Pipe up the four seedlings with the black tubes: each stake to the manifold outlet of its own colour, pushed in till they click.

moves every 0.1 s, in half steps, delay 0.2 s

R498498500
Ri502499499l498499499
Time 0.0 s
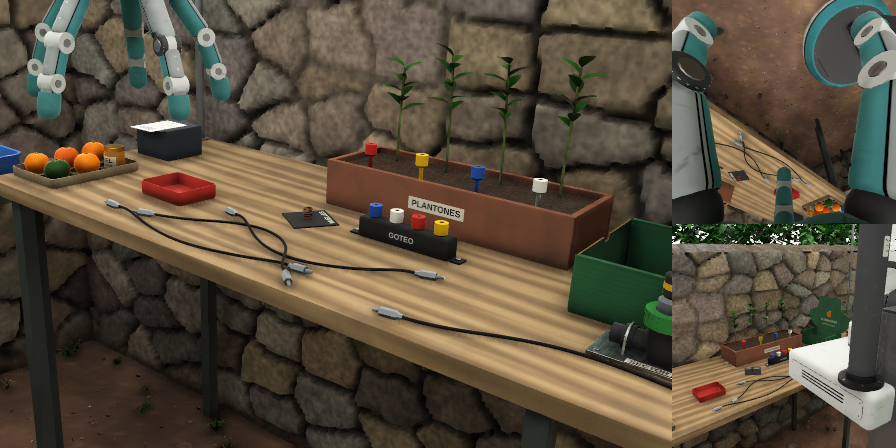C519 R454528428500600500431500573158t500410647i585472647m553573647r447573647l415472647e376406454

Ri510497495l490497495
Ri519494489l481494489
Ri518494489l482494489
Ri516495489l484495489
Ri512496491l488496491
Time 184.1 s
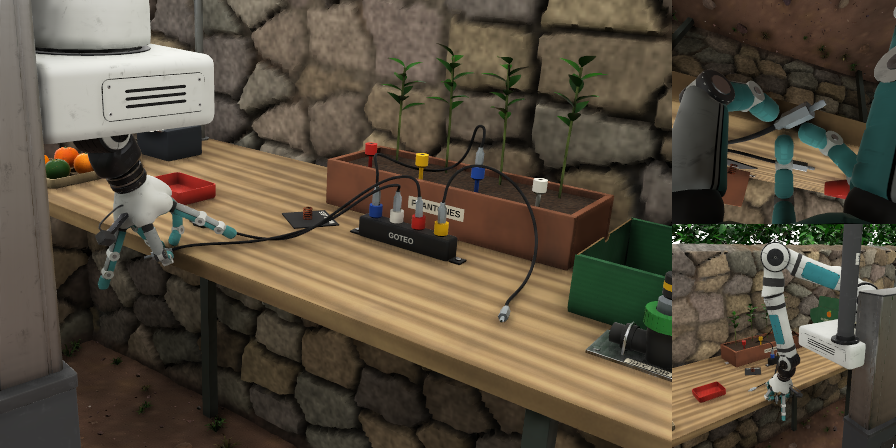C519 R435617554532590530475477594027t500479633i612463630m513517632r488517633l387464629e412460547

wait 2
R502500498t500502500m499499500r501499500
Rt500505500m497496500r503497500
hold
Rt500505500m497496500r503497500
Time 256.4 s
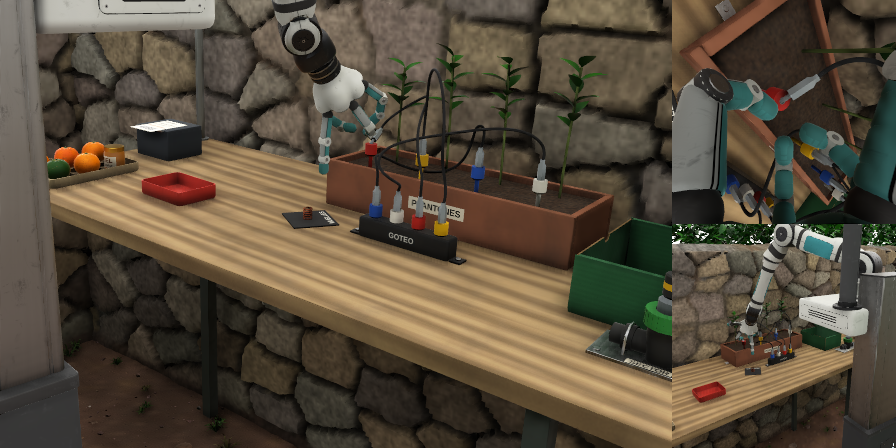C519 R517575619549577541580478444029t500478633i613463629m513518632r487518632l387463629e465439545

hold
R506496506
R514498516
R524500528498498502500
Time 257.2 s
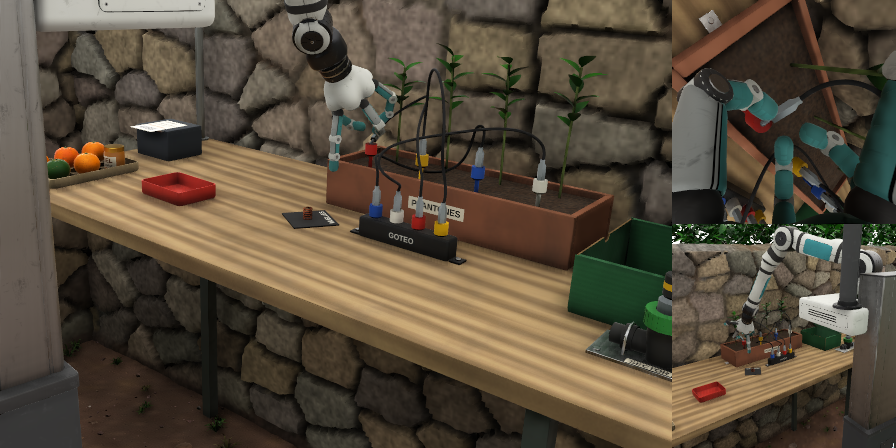C519 R522575625548578540581478445029t500478633i613463629m513518632r487518632l387463629e467443546

R512508508
R508506502
R504504498
hold
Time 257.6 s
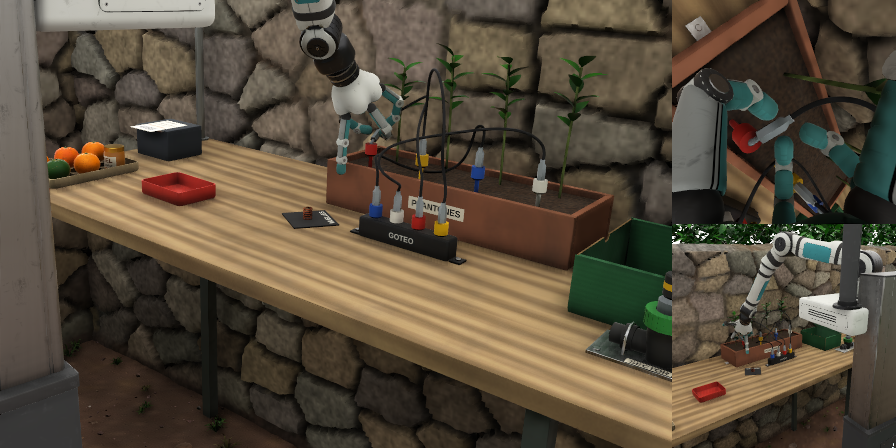C519 R526578629548578540581478445029t500478633i613463629m513518632r487518632l387463629e469449547

hold
hold
Rt500504500m498497500r502497500
Rt500505500m497496500r503496500
Rt500505500
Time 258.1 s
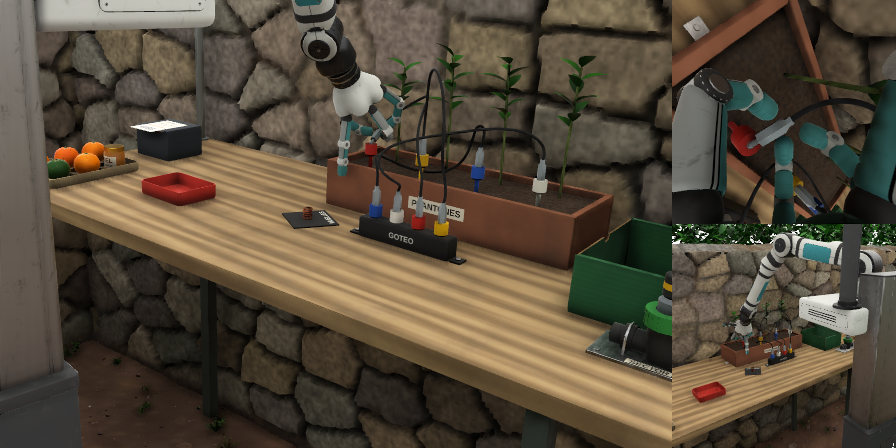C519 R526579630548578541581478445029t500478633i613463629m513518632r487518632l387463629e469450547

Rt500505500m497496500r503496500
Rt500505500m497496500r503496500
Rt500505500m497496500r503496500
Rt500505500m497496500r503496500
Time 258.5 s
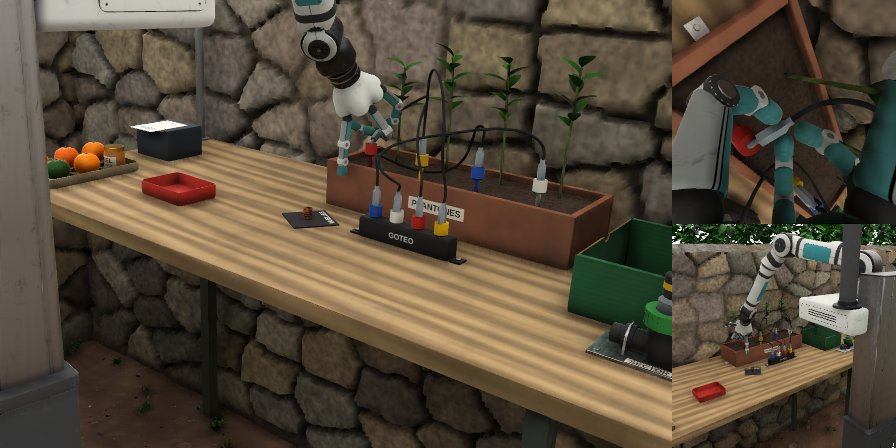C519 R526579630548578541581478445019t500483633i613463629m510514633r490514633l387463629e469450547

Rt500500499m497496500r500500499
Rt500499499m497496500r499501499
Rt500504497m499498498r502497497
Rt500511493i496501504m496495494r506492494l504501504
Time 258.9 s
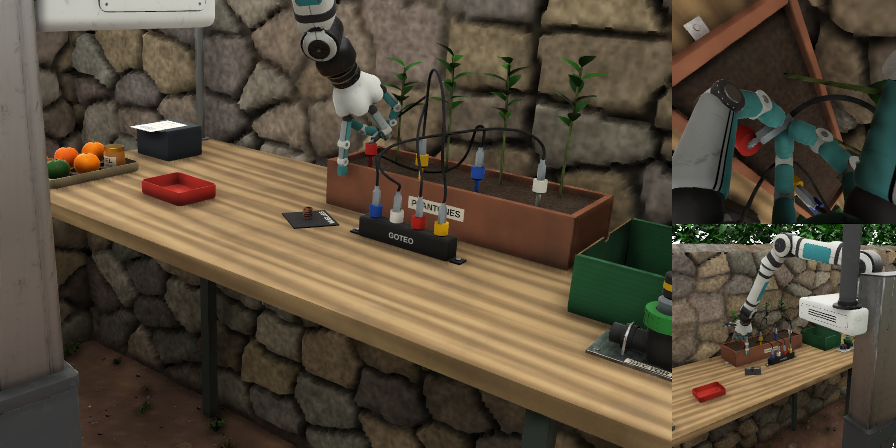C519 R526579630548578541581478445010t500487633i613463629m507509633r492512633l387463629e469450547

Rt500516488i494502505m494491489r509488490l506502505
Rt500517486i494502505m493489489r509486488l506502505
Ri494502505m494491491l506502505
Ri494502505m494492493l506502505
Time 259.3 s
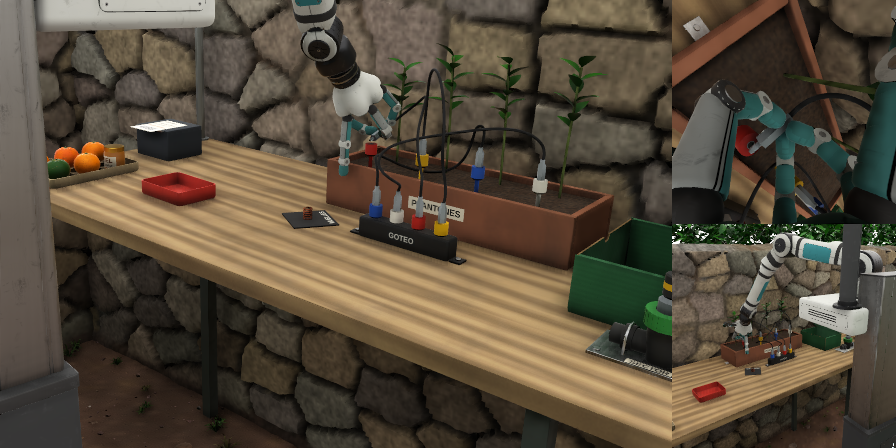C519 R526579630548578541581478445007t500488633i609465633m506508630r493512633l391465633e469450547

Rt500513489i494502505m496494496r505488491l506502505
Rt500512490i494502504m497495497r505489492l506502504
Ri494502504l506502504
Rt500512489i495502503l506502504
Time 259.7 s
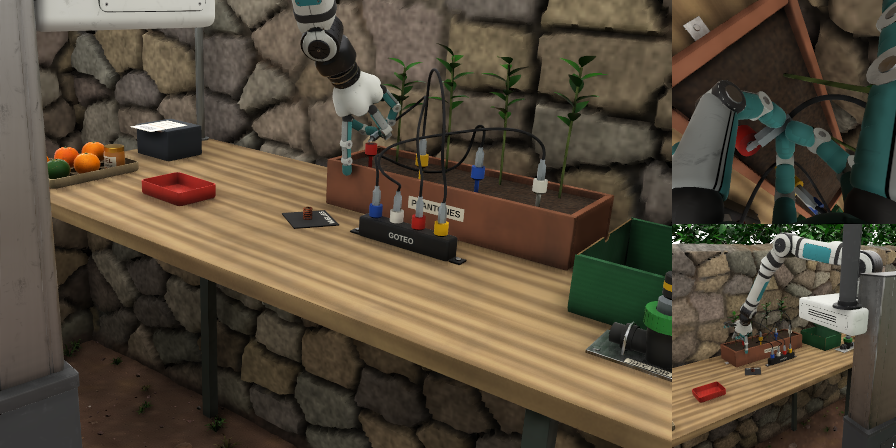C519 R526579630548578541581478445007t500489633i603467637m506507630r493511633l397467637e469450547

Ri494502504m497496497r505488491l507502504
R494490494
R484478488500502500500
R466464482500508502500
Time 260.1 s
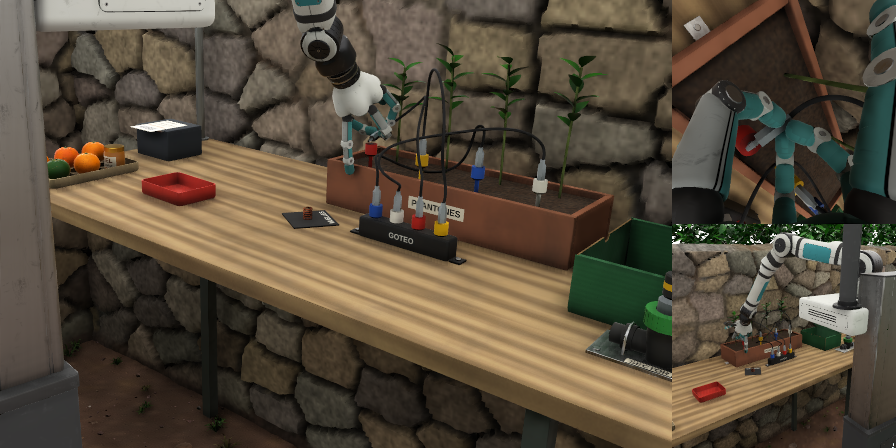C519 R526579629548578541581478445007t500489634i597469642m506507630r493511633l403468641e469450547

R448454476502516504500t500513488m497496498r505488490l503501502
R436454476506528506500t500514487i500500499m497495497r506487489l503501501
R428464478508540512500m496495496r506486488
R426478484510548516500t500516485m495494495r507485487
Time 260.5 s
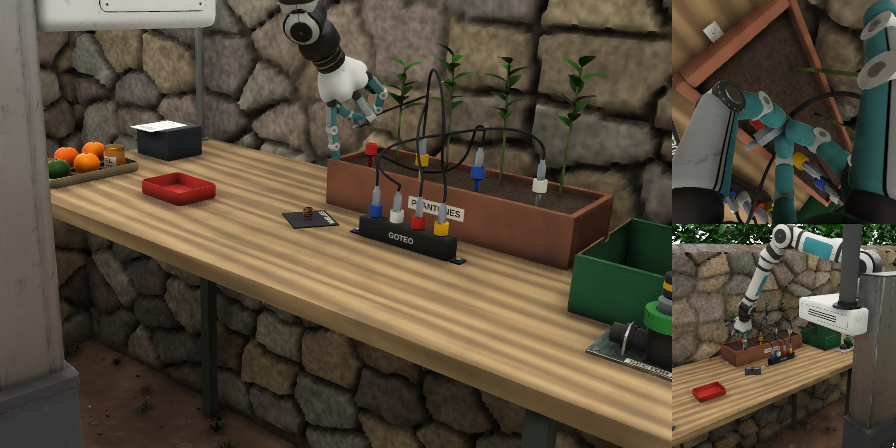C519 R518571626550578537576481438007t500489634i593470644m506507631r492511633l408470644e465441546

R430490490512550520500t500517484i497501501m495493495r508485486l501500500
R436498494512552522500i496501502
R440498498510552522500m496493495
R442500500510552524500
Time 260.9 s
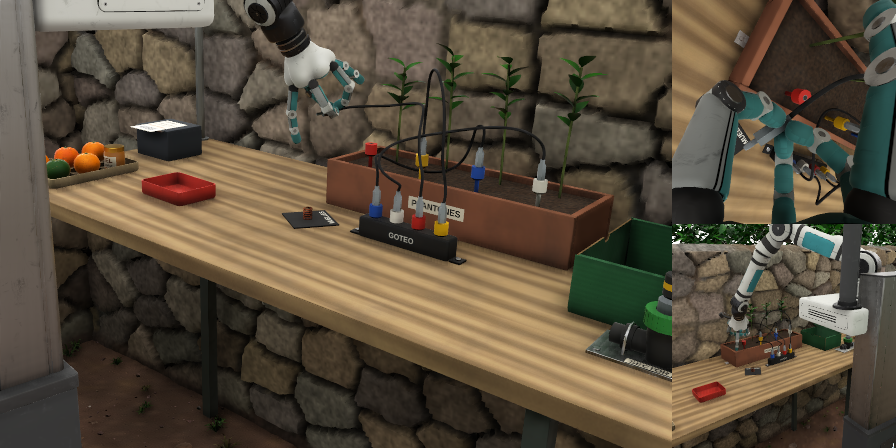C519 R502567623551582525550496414007t500489634i592470644m505507631r492511633l410471645e454434547

R446504502512552526500
R450512502512552528500
R454522502510552530500
R456534504510550530500m496494496r508484485
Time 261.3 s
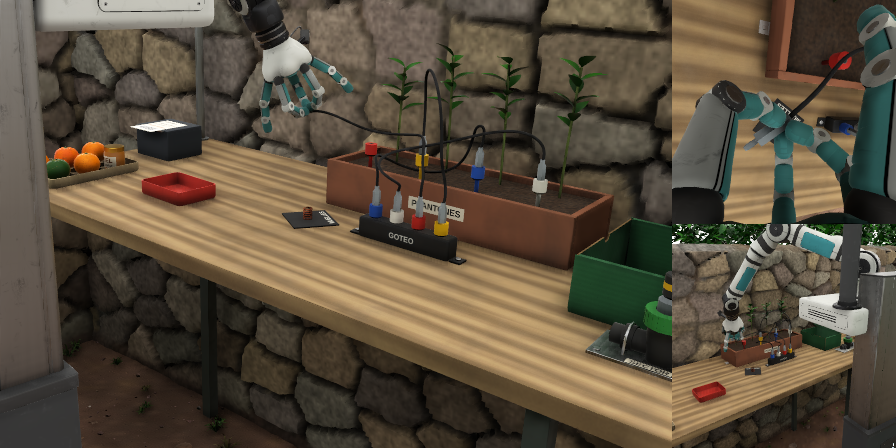C519 R489568624543589513512509401007t500489634i589471645m505507631r492511633l411471645e449435548

R458546504508550532500
R464558502504546534500
R472568500502540532500
R480576498500532530500
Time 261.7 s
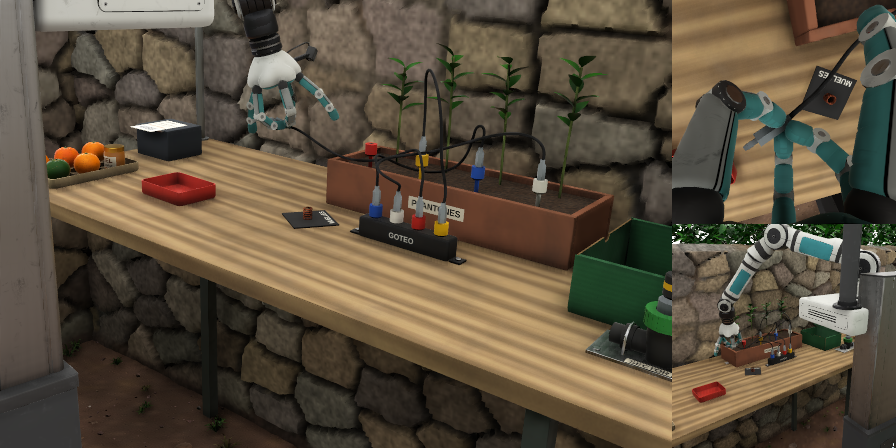C519 R479578625524597506470513405007t500489634i589471645m505507631r492510633l411471645e449442551

R484582496498524526500
R490584496498516518500t500517483m497494497
R494582496498510512500
R496572498
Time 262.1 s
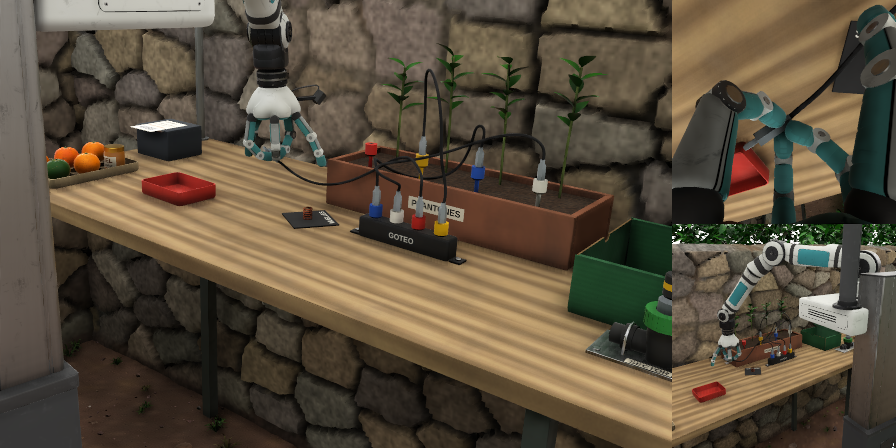C519 R474596625505600501448503415007t500489634i589471645m505507631r492510633l411471645e453458554

R498556496
R500532496502500502500
R500510498
hold
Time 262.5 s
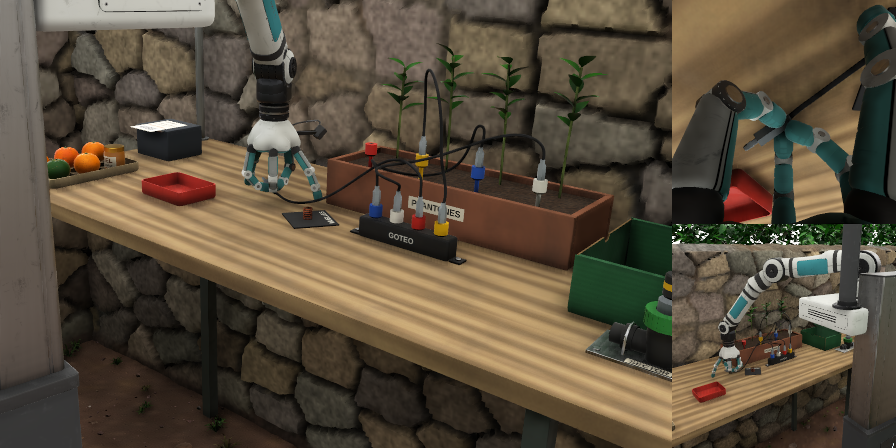C519 R473611625500600500446500416007t500489634i589471645m505507631r492510633l411471645e455475554

Rm498495498r508483484
hold
R500500496t500509492m499497499r504491493
R500506496t500501500m500499500r501500500
R500508496t500499500m500501500r500501500
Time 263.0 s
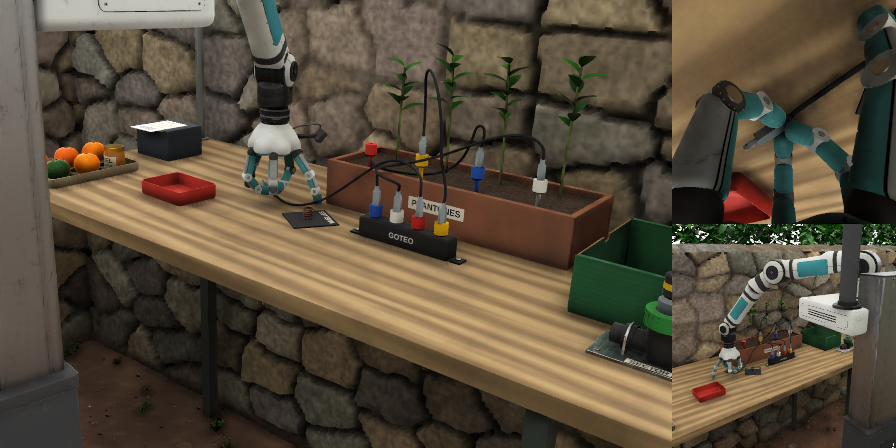C519 R473611625500600500445500416007t500489634i589471645m505507631r492510633l411471645e455477554

R500508498m501501500r499501500
R500510498t500498499m501502500
R500508496m501502500r499500499
R500506496t500494500i501500500m503505501r497503499l499500499
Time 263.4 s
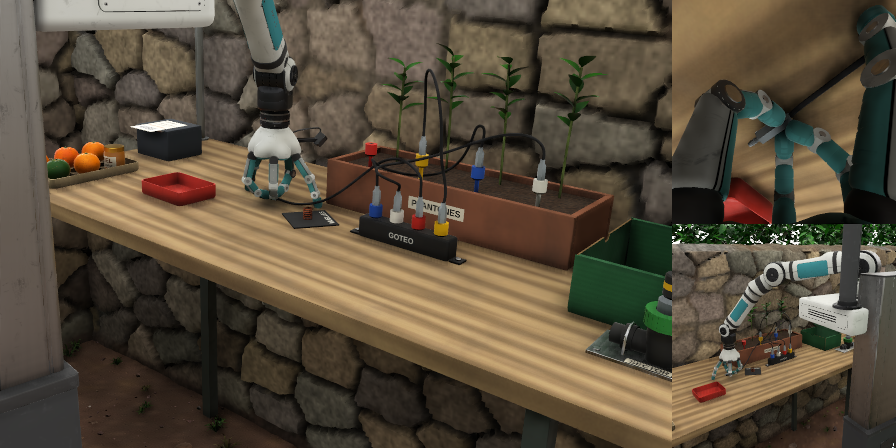C519 R474614625500600500445500416009t500487634i589471645m506508631r491512634l411471645e455479554

R500508496500500500500t500490500i509497495m505508501r494507499l490497495
R500508496t500491499i514495491m506508501r494508499l481494489
R500508496t500495499i514495491m505506501r497505500
Rt500499499i520494484r500501500l483494485
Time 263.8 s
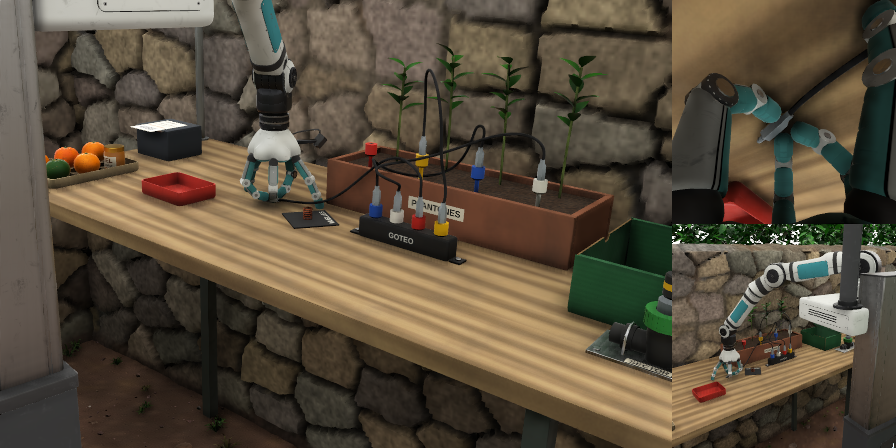C519 R474615625501600501445501416022t500480634i595469642m509513632r488516633l405469642e455480554

Ri515495487l493498493
R500496496i510497491
Ri501500499l496499496
Ri498501502l496499496
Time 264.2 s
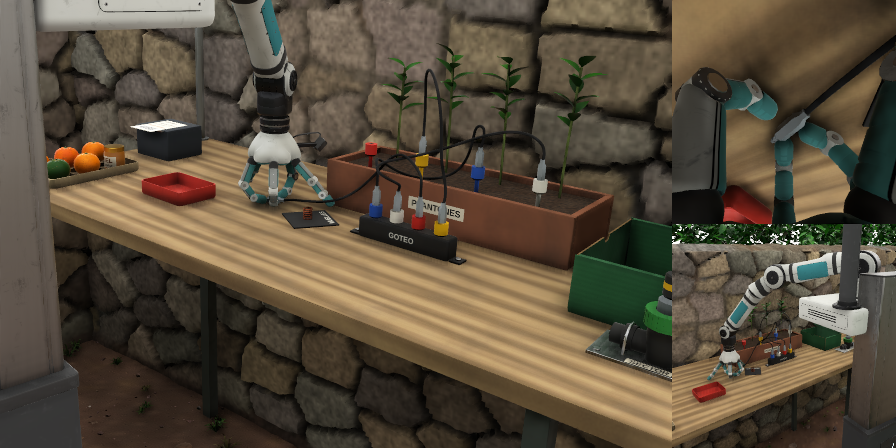C519 R474616625500600500445500416030t500477632i614463627m513518633r486519632l390464632e455482554

Ri497501503
hold
hold
R498498492500498500500
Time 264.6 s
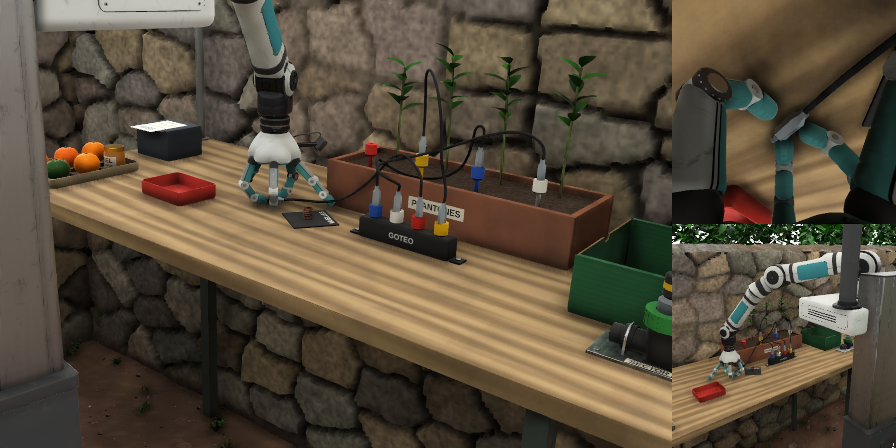C519 R474616625500600500445500416029t500477632i614463628m513518633r487519632l390465632e455482554

R500498488500494500500
R506498488500490500500
R512498490500486500500
R514498490500488500500
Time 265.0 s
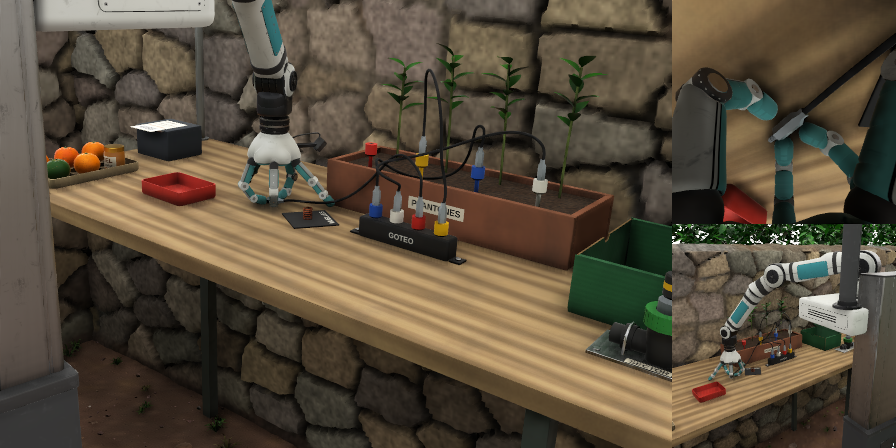C519 R474616624500600500448500414029t500477632i613463629m513518633r487518632l390465632e455481554

R512500492500492500500
R506502496
R502504498
hold
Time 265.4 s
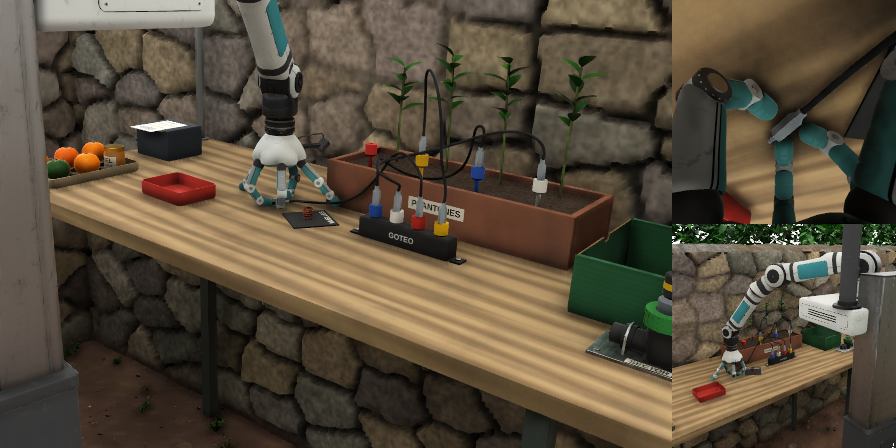C519 R476616622500600500455500411029t500477632i613463629m513518633r487518632l390465632e456480553

Rm500501500
Rt500500501
Rr500500501
Rm500501501
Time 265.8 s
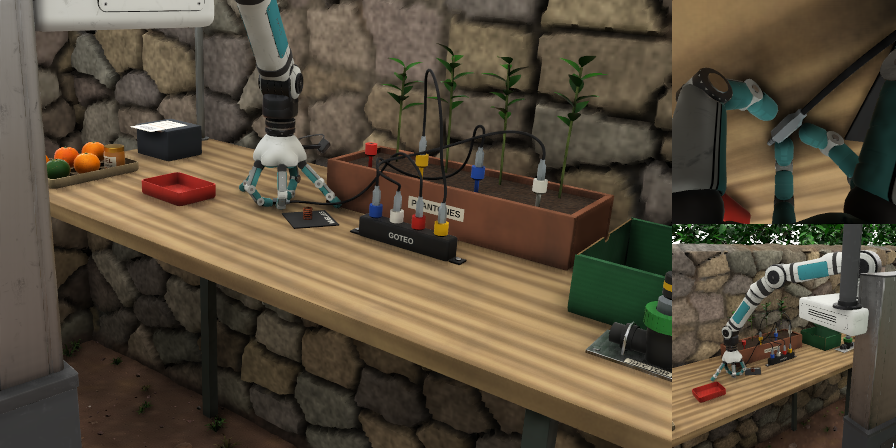C519 R477617623500600500455500411029t500477632i613463629m513518632r487518632l390465632e457482553

hold
hold
hold
Rt500502500m499498500r501498500l497499497
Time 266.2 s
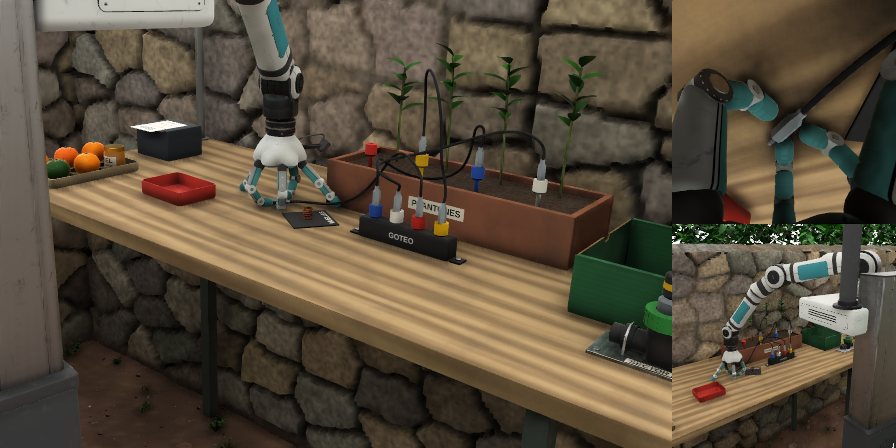C519 R477617623500600500455500411029t500478632i613463629m513518632r487518632l390465632e457482553

R500498496t500505500m497496500r503496500
R498496496
Rt500504500m497496500r503496500
R500494498t500504500m497496500r503496500
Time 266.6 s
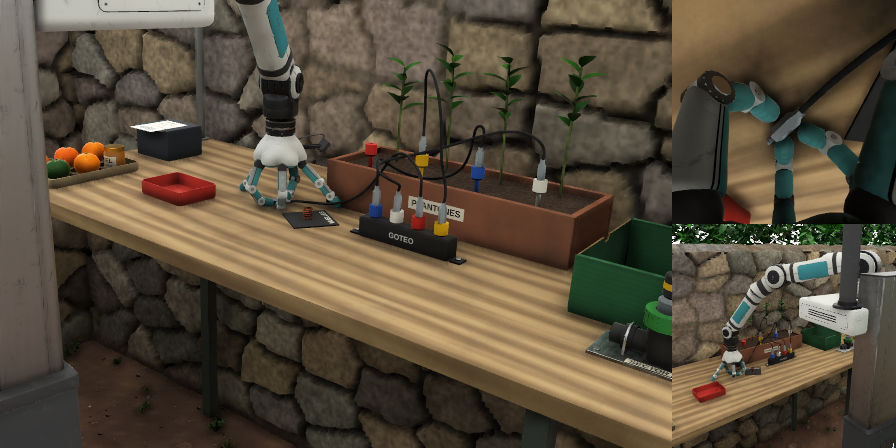C519 R477617623500600500455500411024t500481632i613463629m512516632r488516633l390465632e457481553

Rt500505500m497496500r503496500
Rt500505500m497496500r503496500
Rt500499500m497496500r500500499
Rt500501499m500499500r500498499
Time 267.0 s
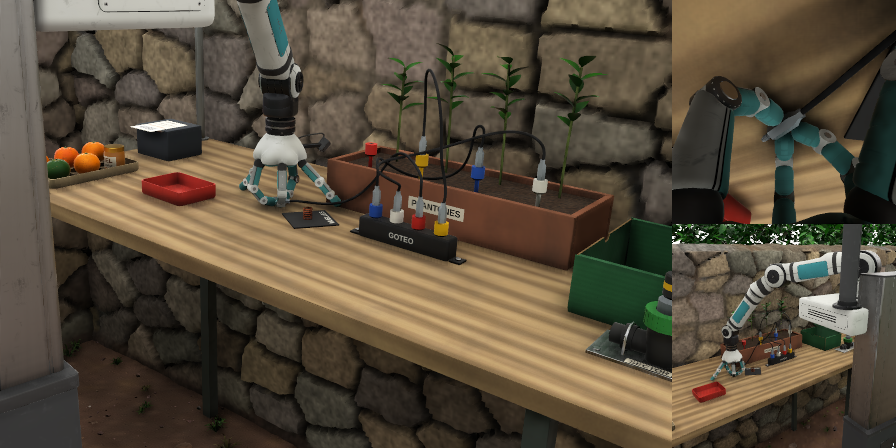C519 R477616623500600500455500411014t500486633i613463629m508512633r491513633l390464632e457481553

Rt500504497i498501502m499498498r502497497l499499499
Rt500508495i494502505m498496496r504494496l502500501
Rt500509494m496495495r504493495l505501504
Ri494502505r504494496l507502505
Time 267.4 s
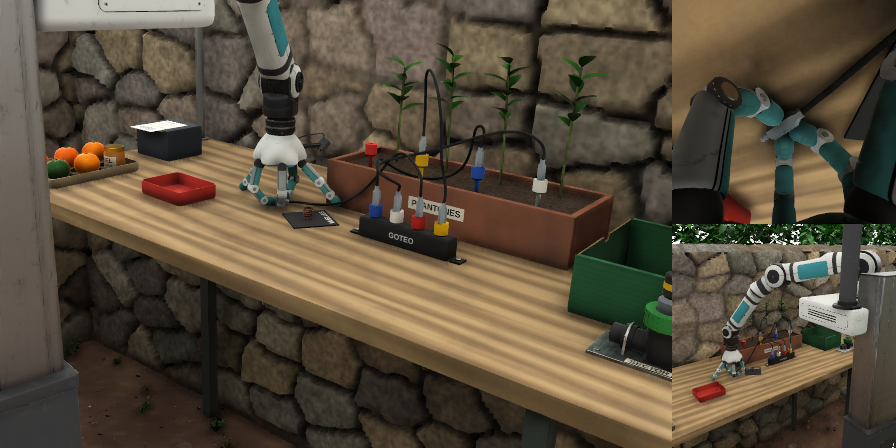C519 R477616623500600500455500411012t500485633i613463629m507511633r491512633l390464632e457481553

Rt500507495i494502505m497495496l506502505
R498498498i494502505l506502505
R494496498i494502504l506502504
R488494500500504500500i494502504r503494496l506502504
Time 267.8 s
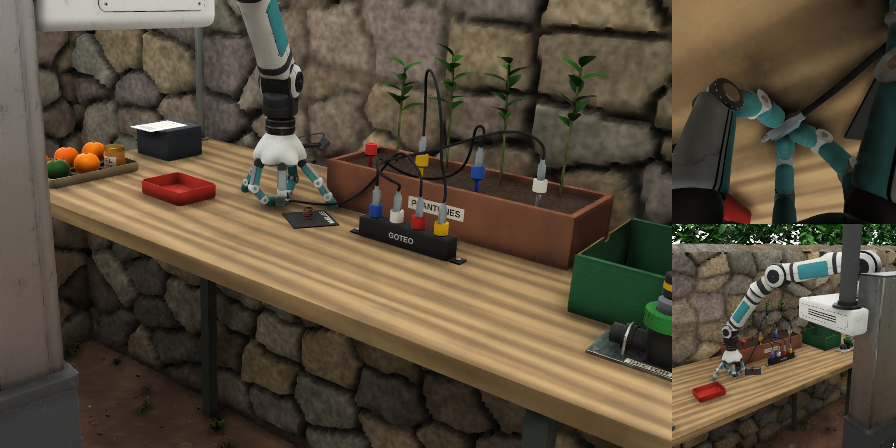C519 R477616623500600500455500411010t500487632i605466636m507510632r493512632l395466636e457481553

R480494504500506500500i494502504l505502504
R472494508500506500500i493502504l506503504
R466496512500506500500
R466498512500508500500i493502504l502501501
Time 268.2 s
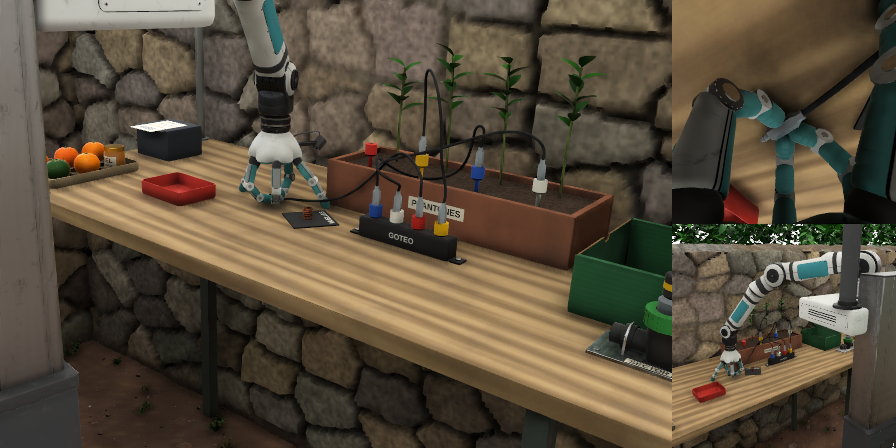C519 R473615624500600500452500412010t500487632i600468639m507510632r493512632l400467639e455480554

R478500506i493502504l503501502
R490502500l504501502
R504504492i493502504l504501502
R512506486
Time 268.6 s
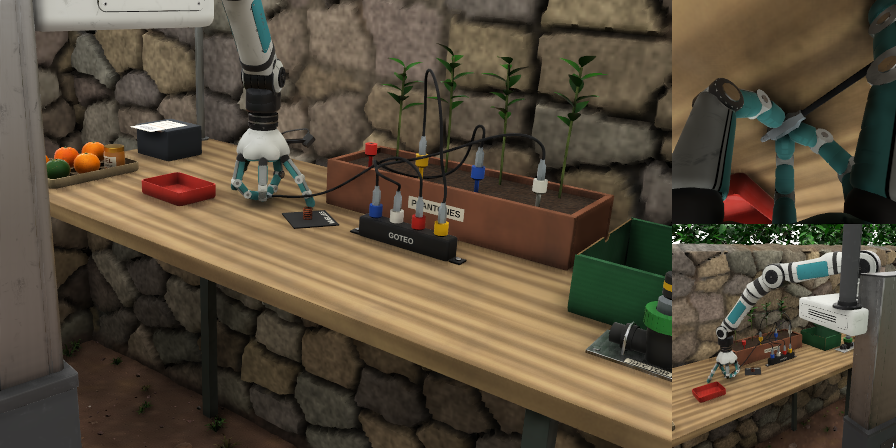C519 R468615627500600501449501414010t500487632i596469641m507510632r493512632l403469641e452481554

R514508482498498500500
R512510482l505502502
R510510486
hold
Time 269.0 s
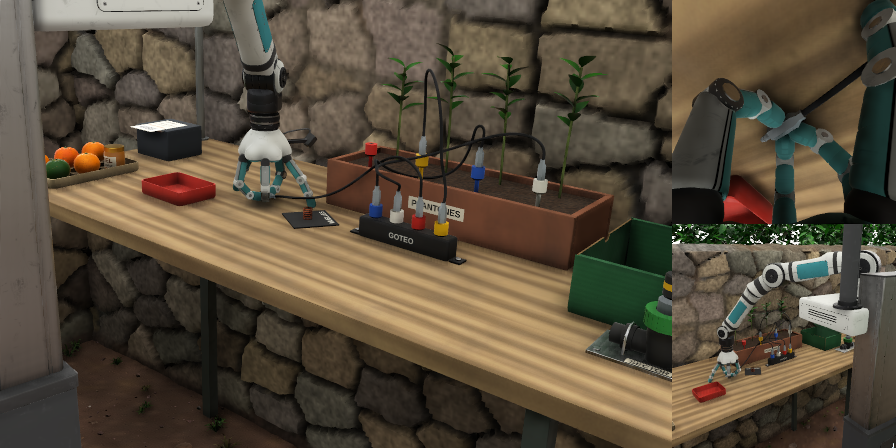C519 R469615625502600501449501414010t500487632i592469644m507510632r493512632l403468641e452480554

R502508490
hold
R500498498500500500500
hold
hold
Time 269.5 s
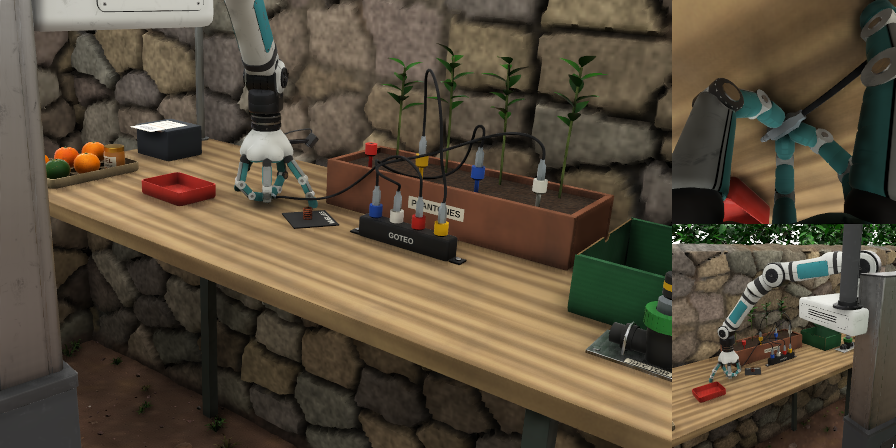C519 R470615625502600501450502414010t500487632i592469644m507510632r493512632l403469641e452480554

hold
hold
R500498498500500500500
hold
R500498496l505501503
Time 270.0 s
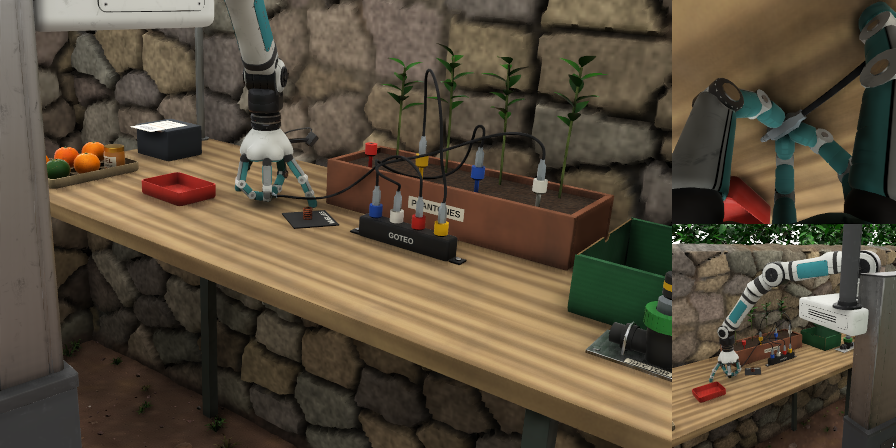C519 R470614625502600501450502414010t500487632i591470645m507510632r493512632l405470642e452479555

hold
R500498498
hold
hold
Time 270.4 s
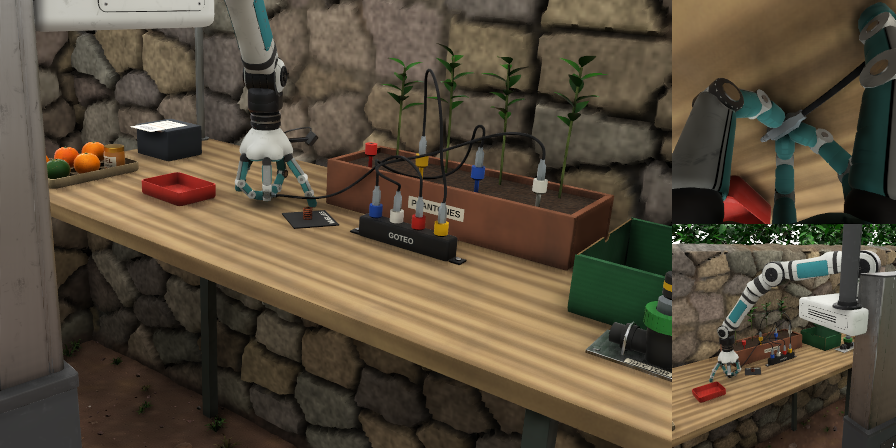C519 R470614626502600501450502414010t500487632i590470645m507510632r493512632l407470643e452479555

hold
Rt500506496m498496497r503495497
Rt500503499i499500500m499498499r501498499l501500501
Rt500499500i499500500m500501500r499500500l499500500
Ri501500500l501500500
Rt500499499i501500500m501501499r499501499l501500500
Rt500499499l501500500
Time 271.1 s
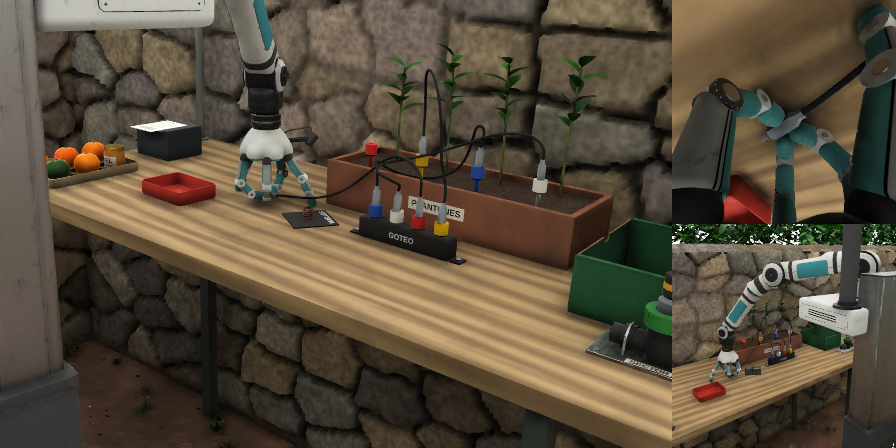C519 R470614626502600501450502414011t500486633i590470645m507511632r492512633l407470643e452479555

R500498496t500498500i499500500m502502500r499502500
Rt500494499i504499498m504505500r496505500l497499498
Rt500491500i508498495m506507501r494507501l491497494
Rt500493500i520494487r495505500l488495492
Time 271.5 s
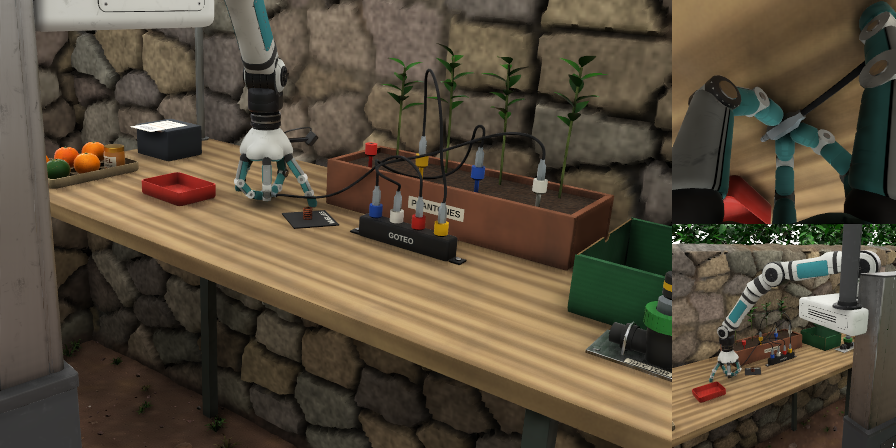C519 R470614626502600501450502414015t500484633i591470645m508512632r492513632l407470643e452479555

Rt500497500i516495488l483494488
Ri512496491l488496491
Ri504499496
Ri503499497
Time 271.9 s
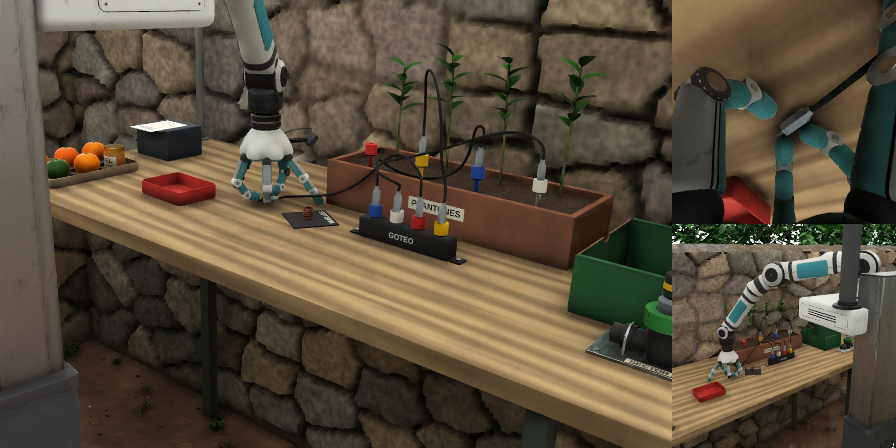C519 R470614626502600501450502414031t500476633i607465634m513518633r486519632l395466635e452479555

Ri504499496l498499498
Ri504499496l496499496
Ri504499496
Rl498499498
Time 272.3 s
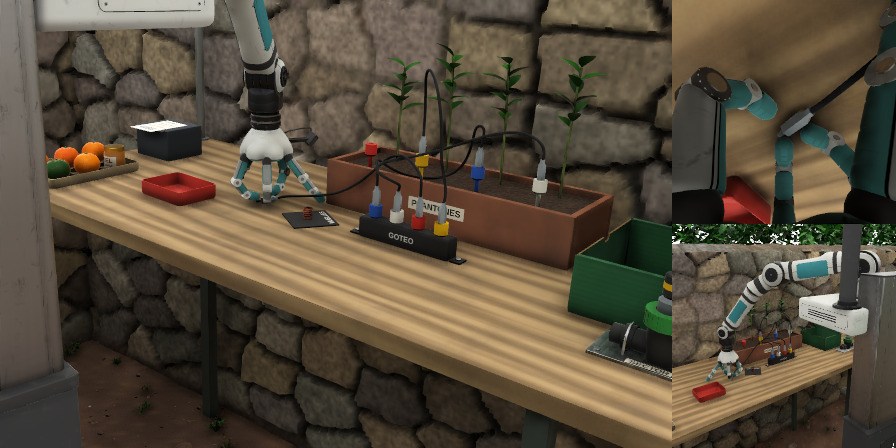C519 R470614626502600501450502414031t500477632i608465634m514519633r486519632l390464632e452479555

Rl498499498
R500502490500498502500
R500508480498494506500l499500499
R504506478498490506500i504499497
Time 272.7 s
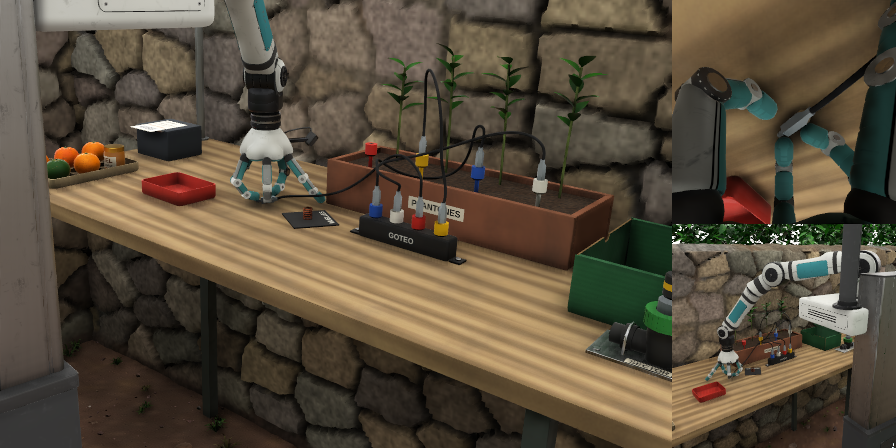C519 R470614625502600501450502413031t500477632i608465634m514519633r486519632l388463630e452479555

R510500482498488504500
R514498486498490502500
R514500488498492502500i503499497l498499498
R510500490500494500500
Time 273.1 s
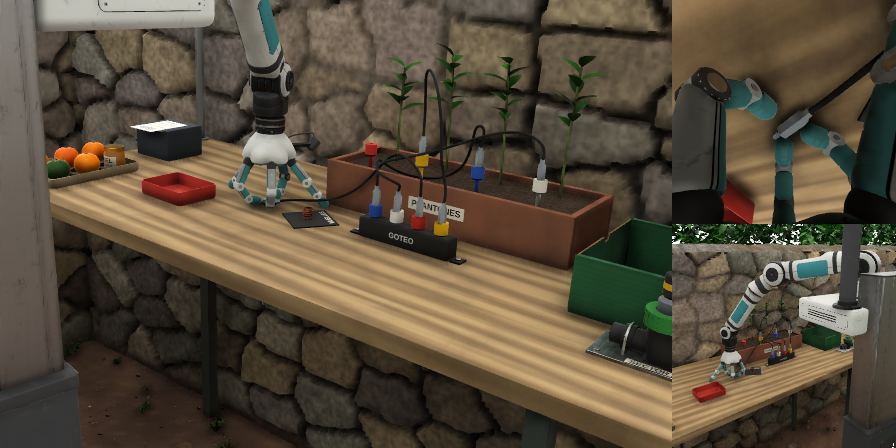C519 R471616622499600499457499410031t500477632i610464632m514519633r486519632l389464631e454479554

R508500492
R506498494l499500499
hold
hold
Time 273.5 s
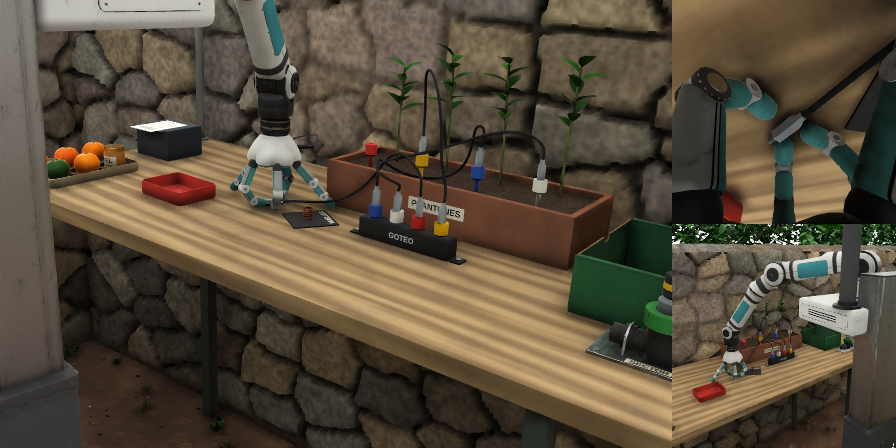C519 R474616620498600499460498409031t500477632i612464630m514519633r486519632l387463629e456479554

hold
R498494496500500498500l498499498
R498490492502498498500
R500488490
R504488490502500500500l499500499
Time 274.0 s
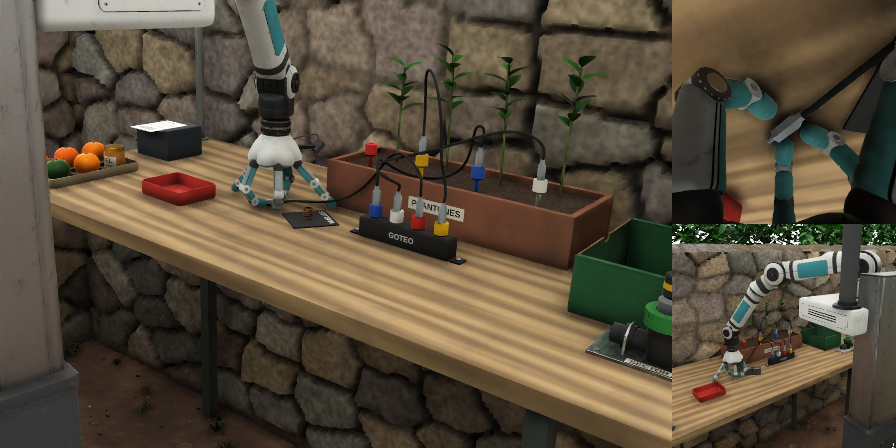C519 R474616620499600499460498409031t500477632i612464630m514519633r486519632l389464631e456478554

R510490492
R514494492500502498500
R512498494
R506502496
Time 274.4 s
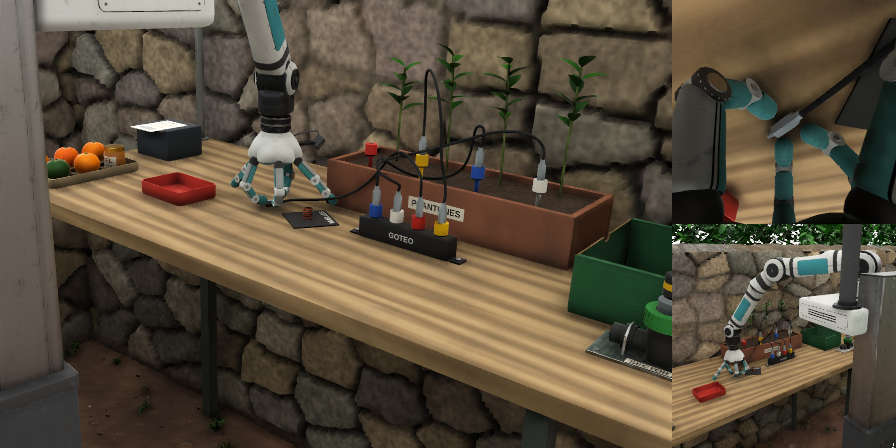C519 R475614619499600500460500408031t500477632i612464630m514519633r486519632l387463629e457474554

R502502496
hold
hold
R500498494504500498500
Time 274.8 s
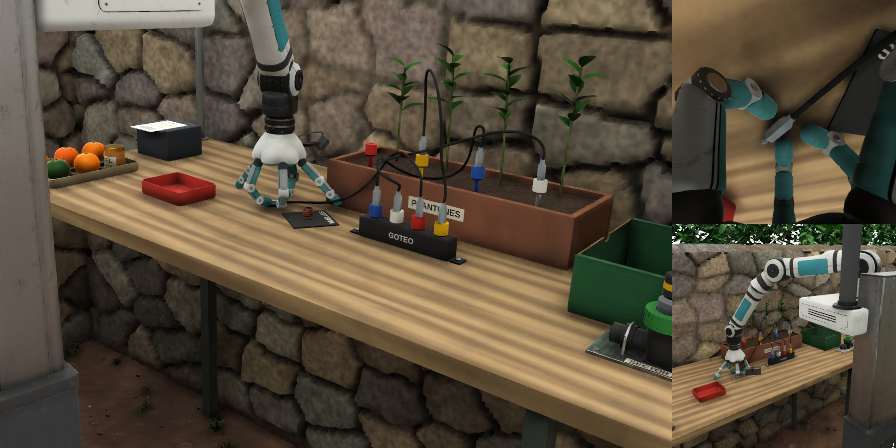C519 R477615618500600500460500409031t500477632i612464630m514519633r486519632l387463629e457475554

R502498490508500498500
R502500490508500498500
R502502494
R500506496
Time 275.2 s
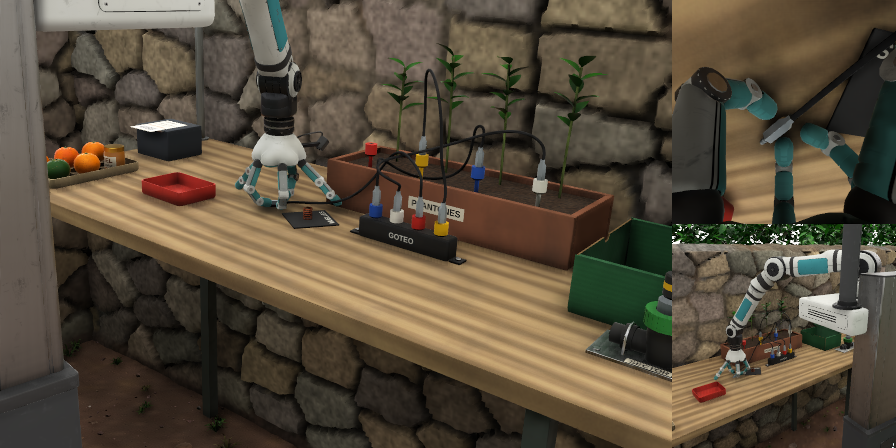C519 R477615618501600503460503409031t500477632i612464630m514519633r486519632l387463629e458473554

R500504496
hold
R500498498
hold
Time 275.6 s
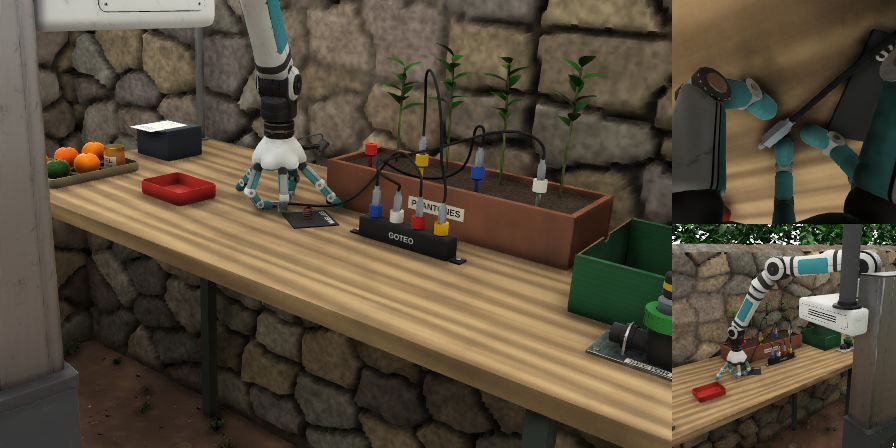C519 R477616617502600504460505409031t500477632i612464630m514519633r486519632l387463629e458473553

hold
hold
hold
hold
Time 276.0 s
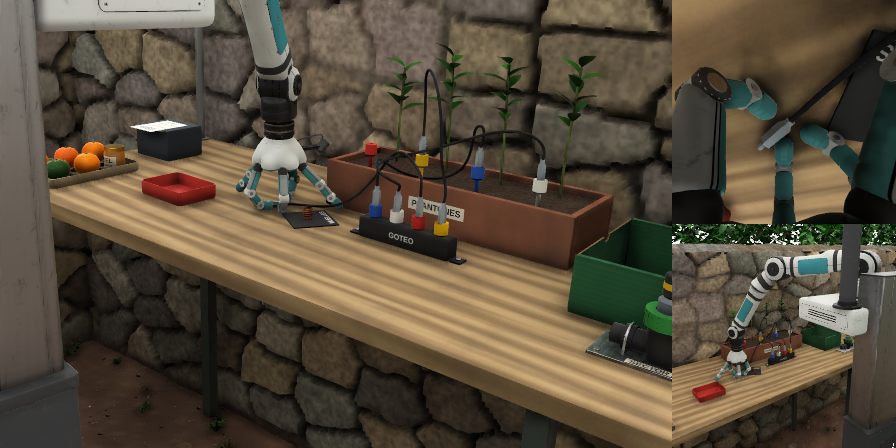C519 R477616617502600504460505409031t500477632i612464630m514519633r486519632l387463629e458473553

hold
hold
hold
hold
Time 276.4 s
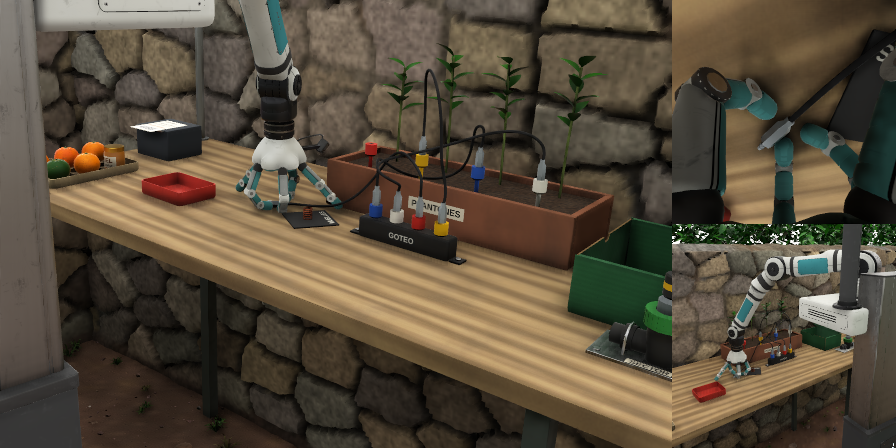C519 R477616617502600504460505409031t500477632i612464630m514519633r486519632l387463629e458473553

hold
hold
hold
hold
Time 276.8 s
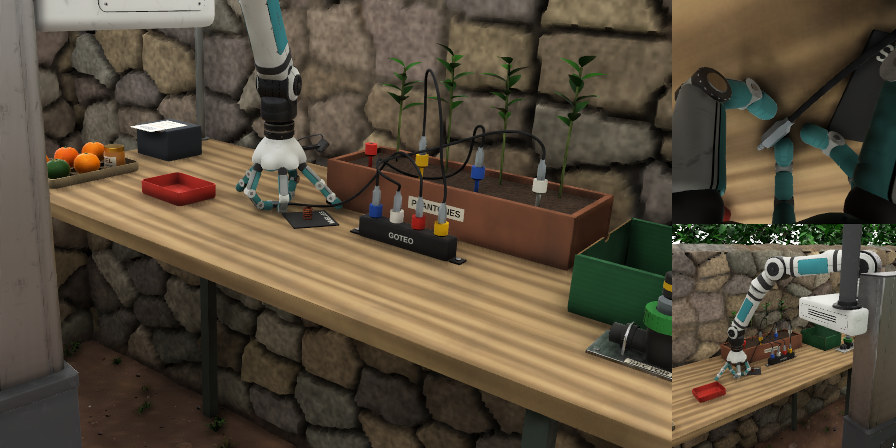C519 R477616617502600504460505409031t500477632i612464630m514519633r486519632l387463629e458473553

R500498496t500503500m498497500r502498500
Rt500505500m497496500r503496500
R500500494m497496500
Rt500504500m497496500r503496500
Rt500504500m497496500r503496500
